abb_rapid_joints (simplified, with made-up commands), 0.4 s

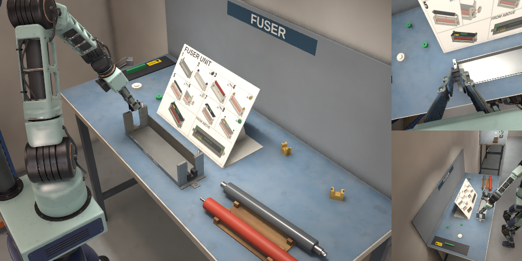R joints -64 24 -17 115 -26 27 70, 431 335 130, 43 2 -90, 2 -100 -1, 18. Torso joints 389. Base. Camera -149 -879 1013, 46 65 -61, 81 -59 -2
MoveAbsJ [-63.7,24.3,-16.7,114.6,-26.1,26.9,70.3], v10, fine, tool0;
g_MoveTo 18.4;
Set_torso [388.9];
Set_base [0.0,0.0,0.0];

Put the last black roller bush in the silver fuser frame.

MoveAbsJ [-63.9,25.3,-17.0,114.8,-26.4,25.8,70.9], v30, fine, tool0;
g_MoveTo 9.5;
Set_base [-0.1,-0.1,0.0];
